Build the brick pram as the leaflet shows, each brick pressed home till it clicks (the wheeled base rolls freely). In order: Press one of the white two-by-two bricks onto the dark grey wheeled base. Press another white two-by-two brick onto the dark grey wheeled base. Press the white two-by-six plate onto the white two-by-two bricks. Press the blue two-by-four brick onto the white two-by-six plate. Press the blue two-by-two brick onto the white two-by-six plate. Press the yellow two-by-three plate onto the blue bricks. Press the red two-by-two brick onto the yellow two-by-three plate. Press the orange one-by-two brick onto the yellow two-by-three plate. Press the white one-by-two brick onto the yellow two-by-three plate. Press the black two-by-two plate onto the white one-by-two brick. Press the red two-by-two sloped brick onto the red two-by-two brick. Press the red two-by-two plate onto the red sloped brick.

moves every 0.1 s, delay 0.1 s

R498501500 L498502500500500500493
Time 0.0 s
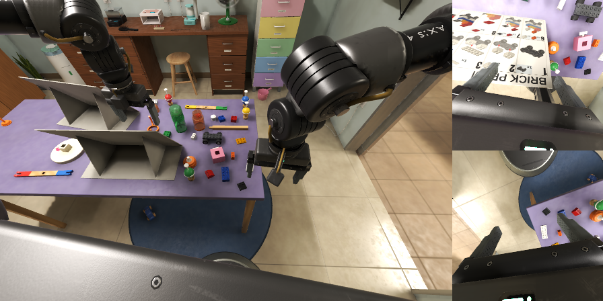C553 R529606306500600500401500516110e579517312 L426601358499600501599501484110e376517318

L499501503500503500500
L501501506500507500481
L503502509500511500500
L504502510500515499489
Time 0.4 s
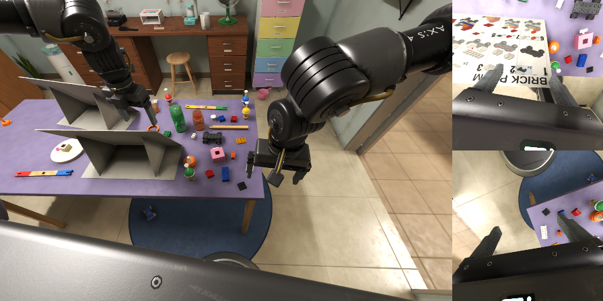C553 R529606306500600500401500516110e579517312 L427601360499600501596501473085e378517319

L504502511499517499500
L503502512499517500488
L504502512500518500500
L504502512500518500489
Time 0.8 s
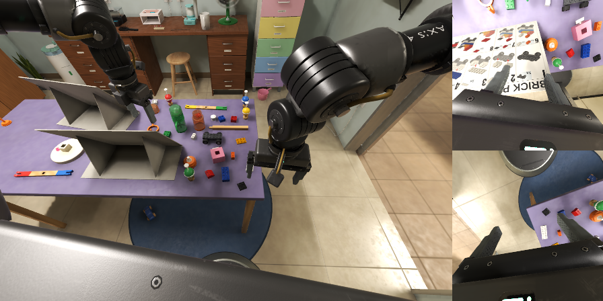C553 R529606306500600500401500516110e579517312 L429601363500600500588500452068e382517322

L504502511500517500500
L504502511500517500494e530487511
L504502510500515499500e528487509
L502501509500512500500
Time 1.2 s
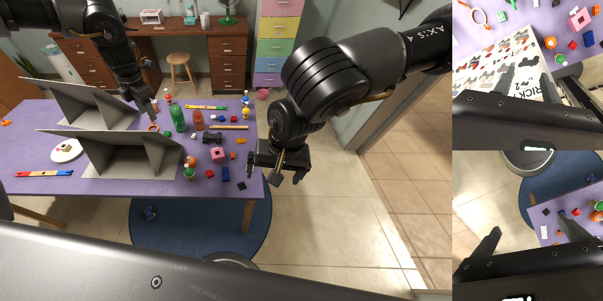C553 R529606306500600500401500516110e579517312 L431602367500600500574500433050e386515323

L501501506500508500500
hold
hold
hold
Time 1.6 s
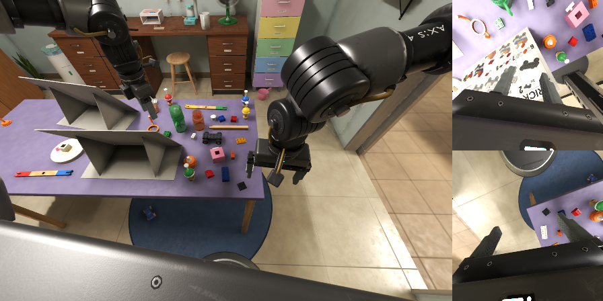C553 R529606306500600500401500516110e579517312 L432601368500600500569500428050e387515324

hold
L499502502
L498503503
hold
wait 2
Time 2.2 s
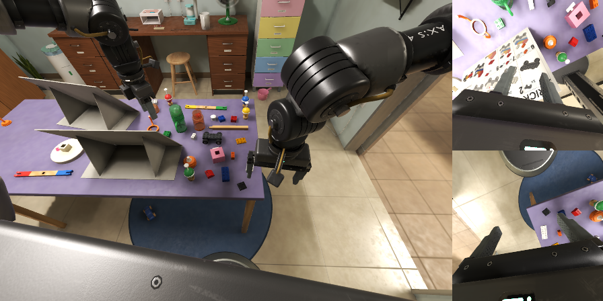C553 R529606306500600500401500516110e579517312 L431602369500600500569500428050e387515324

R499499501 L499500501
R499493501e530494492 L499494501e518484505
R499485501e530486492 L499485501e518475505
R498477501e530479492 L499477502e519469505
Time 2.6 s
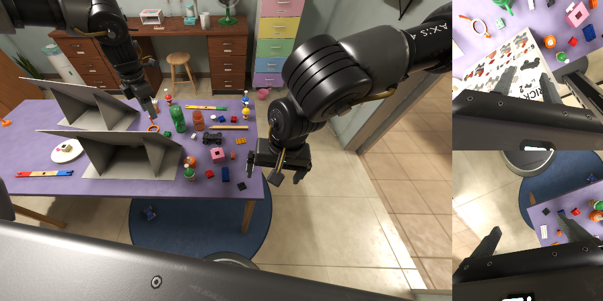C553 R529605306500600500401500516110e579518312 L431601369500600500569500428050e387516324

R498474501e530477491 L498474501e519467504
R498476502e531479491 L499476501e519468505
R499478502e531480492 L499479501e519469505
R499481502e531482493 L499482502e519471506
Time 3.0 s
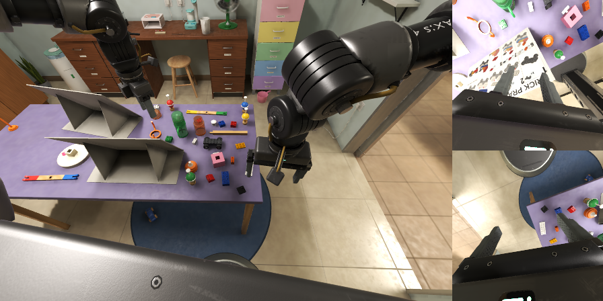C553 R529604306500600500401500516110e578517312 L431600369500600500569500428050e387516324

R499487502e530486494 L499487502e519474507
Le519483507
hold
L498502502
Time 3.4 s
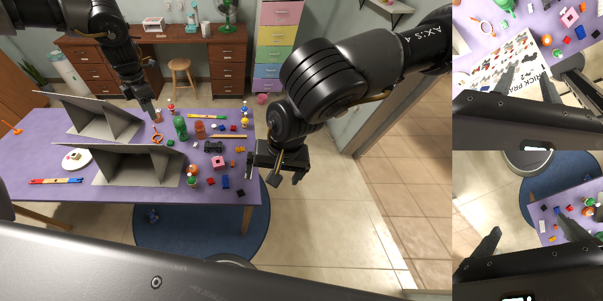C553 R529606306500600500401500516110e578517312 L431602369500600500569500428050e386516324

hold
hold
hold
R499500502 B500500504
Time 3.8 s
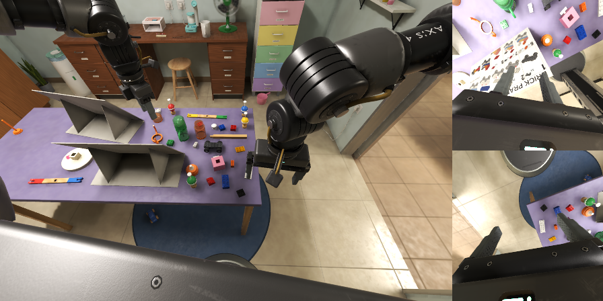C553 R529606306500600500401500516110e578517312 L431602369500600500569500428050e386515324

B500500512
B500500523
L497502502 B500500534
R496500502 L496502501 B500500543
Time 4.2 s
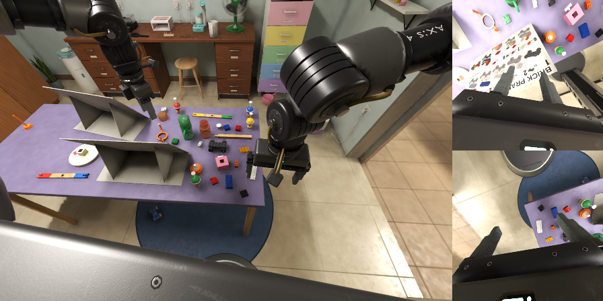C553 R529606306500600500401499516110e578517312 L431602369499600500569500428050e386515324

B500500552
L497501501 B500500560
R498501501 B500500566
B501500574
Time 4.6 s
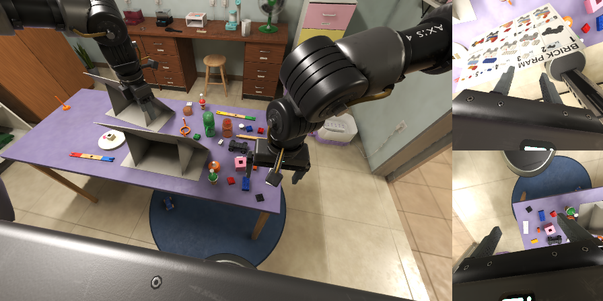C552 R531606307500600501401500516110e585518314 L433602370500600500569500428050e393515327

B502500581
R519507511 B501500578
B500500577
L516499503 B500499576
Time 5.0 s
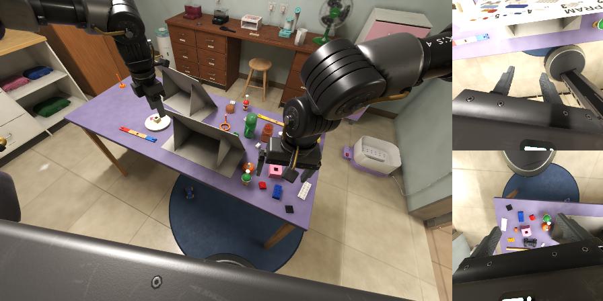C552 R539607309500600500401500517110e600521309 L441603372499600500569500427050e408515333

B499499574
B499499571
B499499566
B500499559
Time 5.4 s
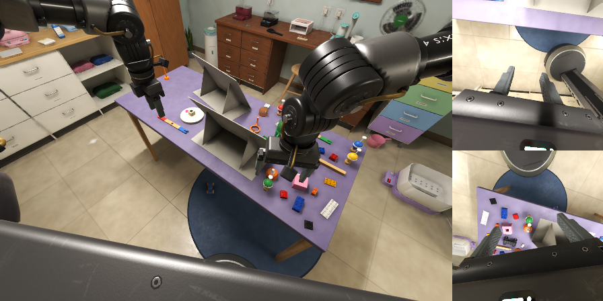C552 R540606309501600500401501516110e604520310 L441604372501600500569499428050e411515332

B500499550
L518492493 B500499541
R522498484 B500499531
L518487483 B500499520
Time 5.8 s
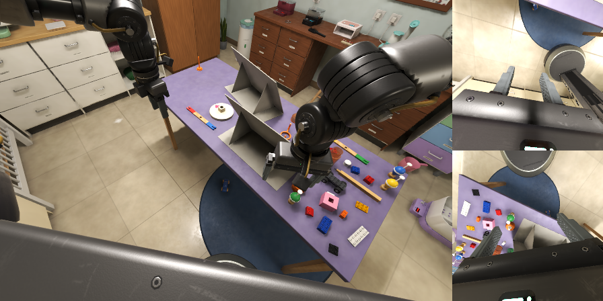C553 R546606303500600500401500517110e613519303 L448602366500600500569500428050e415511324

B499499510
L499504505 B502499502
B509499498
R494504513 B519499497
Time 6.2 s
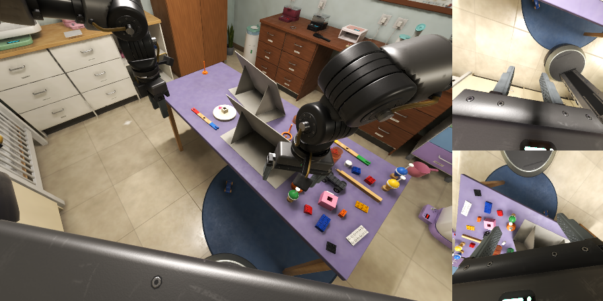C552 R542606307499600501401499516110e604520312 L445600369500600501569501428050e408513330

B527499498
B534500500
B542500498
B549500492
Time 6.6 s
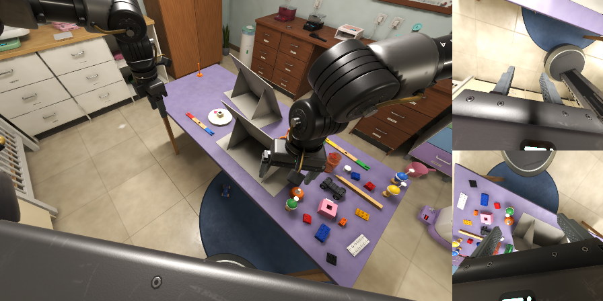C552 R539606309500600501401500516110e598520313 L441601372500600501569501428050e404515329

L501503506 B554499491
B559500494
B563500493
B565500490
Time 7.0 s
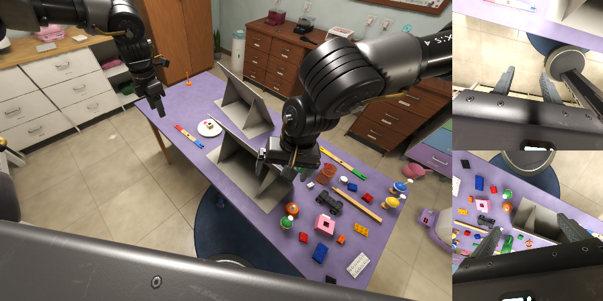C552 R539606310500600500401500516110e598520314 L440603373500600500569500428050e405516332

B565500488
B565500487
B563500487
B561500487
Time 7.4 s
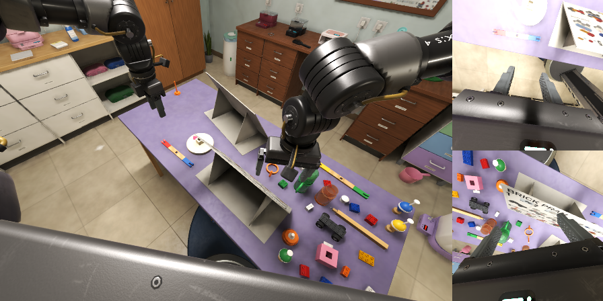C552 R538606310500600501401500516110e595520312 L440602373500600501569501428050e402516329

B559500487
B557500488
B551500488
B542500489
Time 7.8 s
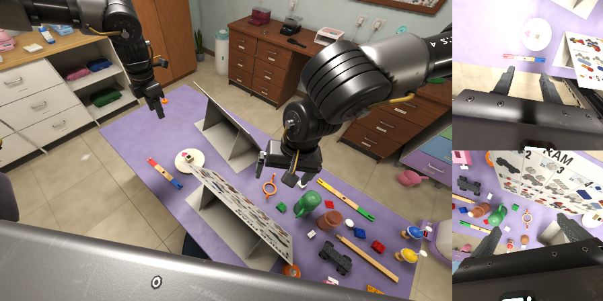C554 R538607304500600499401500517110e595519305 L440604367500600499569499428050e401515320

B534500491
B526500494
B518500496
B510500498
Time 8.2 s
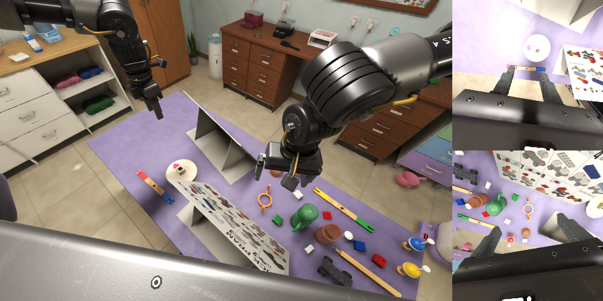C553 R538606305500600501401500516110e595519309 L440603368500600500569500428050e401515325

B504500497
B500500491
B499500483
B499500475
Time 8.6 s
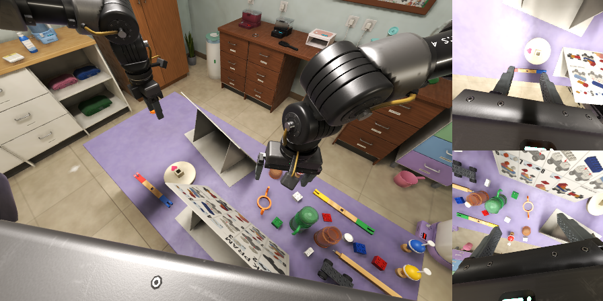C553 R537607305500600500401500516110e594519310 L440603368500600500569500428050e399515324

B500500467
B500500460
L503502503 B500500453
R502502500 B500500446
